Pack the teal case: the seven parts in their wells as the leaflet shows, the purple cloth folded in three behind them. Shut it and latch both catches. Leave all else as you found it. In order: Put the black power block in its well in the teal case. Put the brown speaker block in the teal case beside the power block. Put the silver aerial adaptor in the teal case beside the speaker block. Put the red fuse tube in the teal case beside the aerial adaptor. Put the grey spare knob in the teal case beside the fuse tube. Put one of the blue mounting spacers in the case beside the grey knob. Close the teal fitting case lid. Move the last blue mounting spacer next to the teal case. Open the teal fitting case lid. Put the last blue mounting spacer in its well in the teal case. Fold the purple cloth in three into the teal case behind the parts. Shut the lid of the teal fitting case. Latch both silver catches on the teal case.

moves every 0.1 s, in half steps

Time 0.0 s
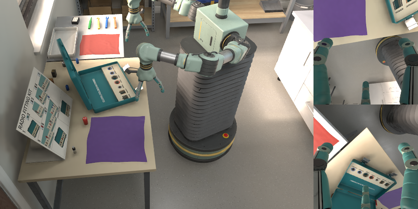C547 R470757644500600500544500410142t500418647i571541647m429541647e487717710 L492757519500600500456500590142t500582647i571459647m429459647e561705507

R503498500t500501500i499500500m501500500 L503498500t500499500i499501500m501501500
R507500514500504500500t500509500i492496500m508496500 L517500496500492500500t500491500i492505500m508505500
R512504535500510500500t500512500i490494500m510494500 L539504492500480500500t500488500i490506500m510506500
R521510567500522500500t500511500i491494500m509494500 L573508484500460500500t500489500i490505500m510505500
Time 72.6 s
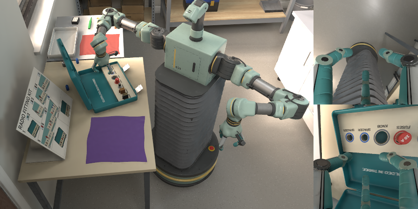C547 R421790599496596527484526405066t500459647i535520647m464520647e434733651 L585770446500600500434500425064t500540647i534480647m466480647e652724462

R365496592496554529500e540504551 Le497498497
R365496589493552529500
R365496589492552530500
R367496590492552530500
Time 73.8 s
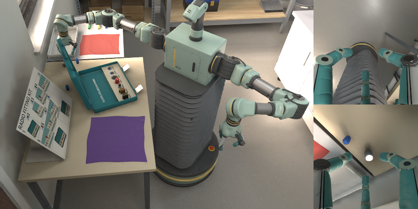C547 R358789632489599500414491450066t500459647i535521647m464520647e433733649 L584770446500600500434500425064t500540647i534480647m466480647e652724462

R456524501485518505500
R482528500495508503500
hold
hold
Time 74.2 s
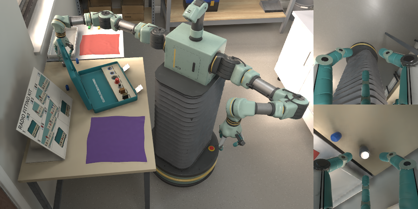C547 R352793632488599494410486458066t500459647i535521647m464520647e429733644 L584770446500600500434500425064t500540647i534480647m466480647e652724462

hold
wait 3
R504496498
hold
hold
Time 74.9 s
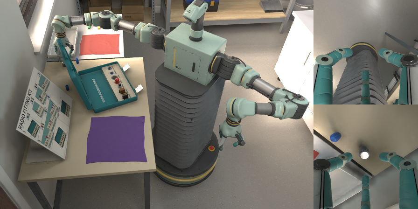C547 R352793631487599494410486458066t500459647i535521647m464520647e430733644 L584770446500600500434500425064t500540647i534480647m466480647e652724462

hold
R503518500t500504500i496498500m504498500
R503542500t500505500i495497500
R501560499t500505500m504498500
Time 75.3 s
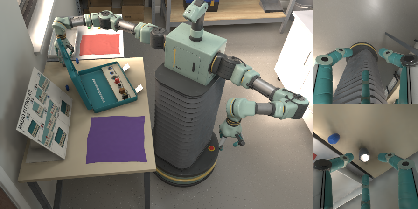C547 R352797631487599494410486458059t500463647i532519647m467519647e429733644 L585770446500600500434500425064t500540647i534480647m466480647e652724462

R500560500t500505500i495497500m504498500
R500540500t500505500i495497500m504498500
Rt500505500i495497500m504498500
R503502500t500505500i495497500m504498500
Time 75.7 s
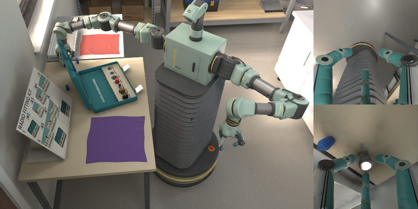C547 R352804631487599495410486458047t500469647i527515647m471517647e429735643 L584770446500600500434500425064t500540647i534480647m466480647e652724462

Rt500505500i495497500m504498500
Rt500505500i495497500m504497500
Rt500505500i495497500m504497500
Rt500505500i495497500m504497500
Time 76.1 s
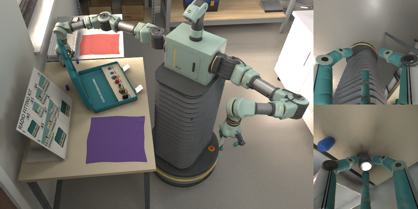C547 R352805631487599494410486458035t500475647i521512647m476514647e429735643 L584770446500600500434500425064t500540647i534480647m466480647e652724462

Rt500505500i495497500m504498500
Rt500505500i495497500m504498500
Rt500500499i499499499m504498500
Rt500499500m502499500
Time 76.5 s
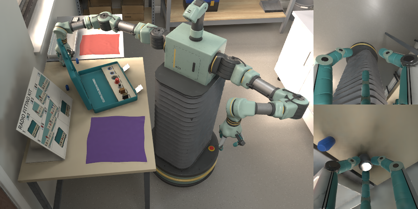C547 R352804631487599494410486458030t500477647i519511647m479512647e429735643 L585770446500600500434500425064t500540647i534480647m466480647e652724462

Rt500506497i492495496m506497497
Rt500512496i486492494m511494495
Rm511494495
hold
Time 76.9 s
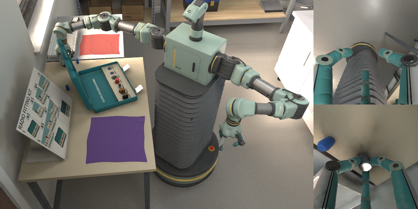C547 R352805631487599494410486458027t500479646i517510647m480511646e429735643 L584770446500600500434500425064t500540647i534480647m466480647e652724462

R503492500
R504474501
R507450501500498500500
R520418499501492499500
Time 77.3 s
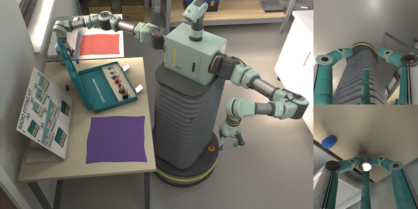C547 R352801631487599494410486458027t500479646i517510647m480511646e429734644 L584770446500600500434500425064t500540647i534480647m466480647e652724462

R539400492504482498500
R571412477508464497500t500510496i487492494m512493495
R601438464514446493500t500512495i484490492m514491493e542508561 Le500500497
R626462451516432490500t500514494i483489491m516490492
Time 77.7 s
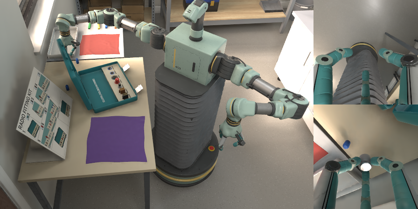C547 R364787627490600497422491438026t500479646i517510647m480511646e435733652 L585769446500600500434500425064t500540647i534480647m466480647e652724462

R640472445516424488500
R647480443515422486500m516491492
R648484441513420485500
R648488441512422484500
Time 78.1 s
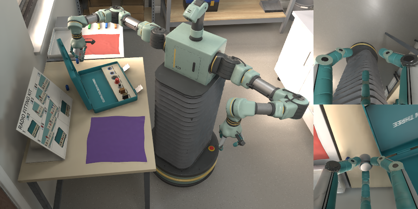C547 R385784619496600503451500413026t500479646i517510647m480511646e442734661 L585770446500600500434500425064t500540647i534480647m466480647e652724462

R649492440510422482500e518496516
R649498443506424481500e512502511
R649504440503426481500
R648508441500428482500
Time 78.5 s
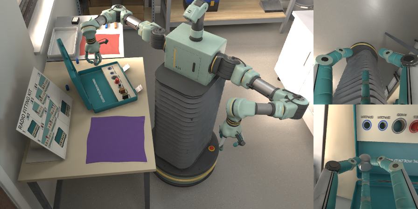C547 R413783607503600508499508400026t500479646i517510647m480511646e445734664 L585770446500600500434500425064t500540647i534480647m466480647e652724462

R648510441497428482500
R636524446496434483500
R619540453496442483500
R584554468498460487500
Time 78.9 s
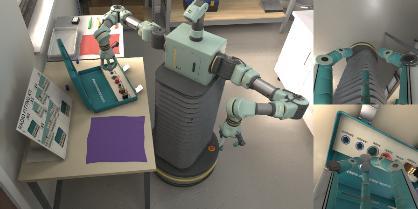C547 R435788598508599509537505407026t500479646i517510647m480511646e444734663 L585770446500600500434500425064t500540647i534480647m466480647e652724462

R548556481
R519542493498492496500
R507522498
Rt500510496i488492494m512493494
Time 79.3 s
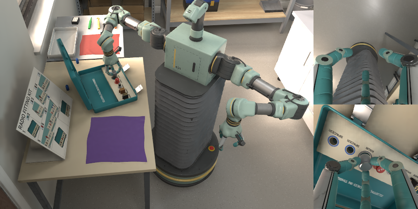C547 R439795597510599509543504410026t500479646i517510647m480511646e442734661 L585770446500600500434500425064t500540647i534480647m466480647e652724462

Rm511493494
hold
Rt500510496m511493495
hold
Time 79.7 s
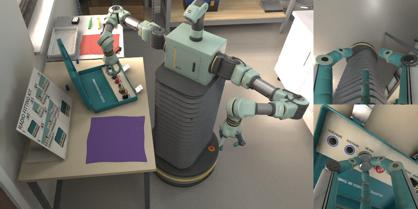C547 R439795597510599509543504410026t500479647i517510647m480511646e442734661 L585770446500600500434500425064t500540647i534480647m466480647e652724462

R500498503
R499500504
hold
hold
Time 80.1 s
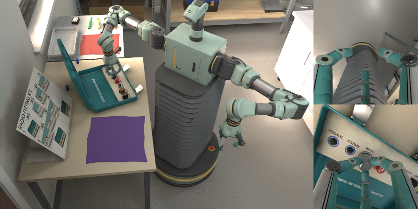C547 R439795597510599509542503410027t500479647i517510647m480511646e443734662 L585770446500600500434500425064t500540647i534480647m466480647e652724462

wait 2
R500500500
R501506499503500500500
R503510497504500501500
R503512497
R501512499i489492495
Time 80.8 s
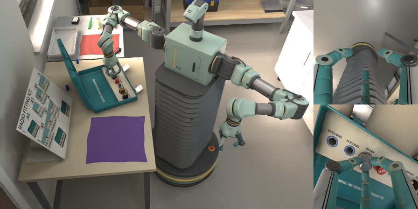C547 R439797597510599511542505410027t500479647i517510647m480511646e441734660 L585770446500600500434500425064t500540647i534480647m466480647e652724462

R500512500
R501510501500502500500
R501508501
R500506497
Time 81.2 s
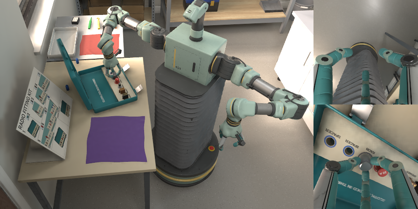C547 R439799596510599511542506409027t500479647i517510647m480511646e441734660 L585770446500600500434500425064t500540647i534480647m466480647e652724462

R500504494
R499502492
R499500492
R498502493
